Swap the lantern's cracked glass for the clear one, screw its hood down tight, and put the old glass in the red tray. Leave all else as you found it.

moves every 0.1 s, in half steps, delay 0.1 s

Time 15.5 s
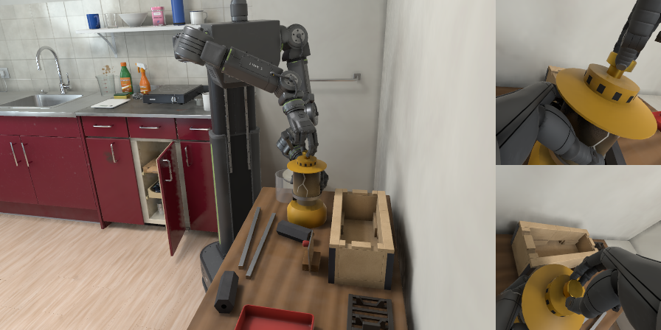C521 R537598522500600500536500407022t511524604i521558606m505559606r491536548l482535543e458523551 L538625523469547417406501535075t513504604i518416605m504417605r490420602l476421590e551604639

R499472503t499500500i500499500m500499500
R499472503t499497500i501502500m500503500
R498474501t500491500i500508500m500508500r500500501l500500501
R498478501t501491500r500497503l501498503
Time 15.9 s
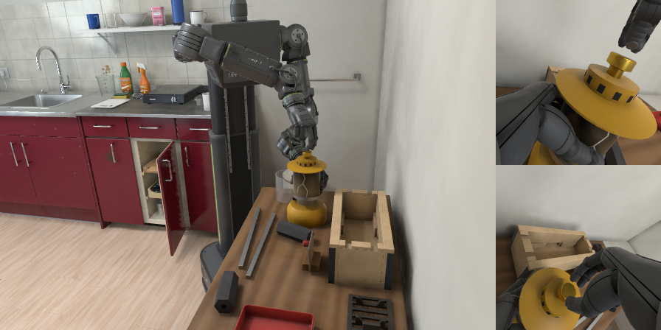C521 R537594522500600500536500407021t511524604i521557605m505558605r491536548l481535544e458521552 L537625523469547417406501535075t513504605i518416605m504417605r490419602l476421590e551604639

R498486501m500504500r500499503l500499503
hold
Rr500500502l501499502
Rl501499503
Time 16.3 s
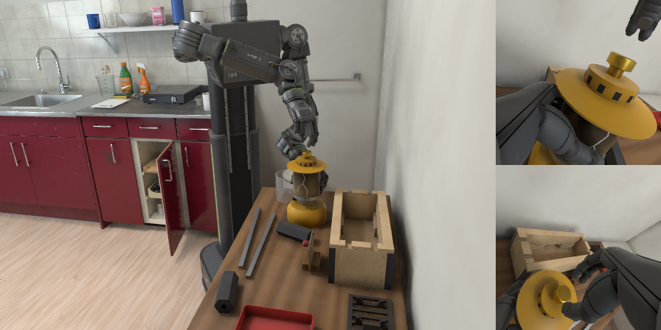C521 R536591522500600500536500407037t512515604i520564605m505565605r491534552l482533547e457520552 L537625523469547417406501535075t513504605i518416605m504417605r490419602l476421590e551604639

Rt501499500r500500502
R500500500500502500500r500500502
R500500500500510500500l500500501
R501500502500518500500r500500502
R501502502500528500500
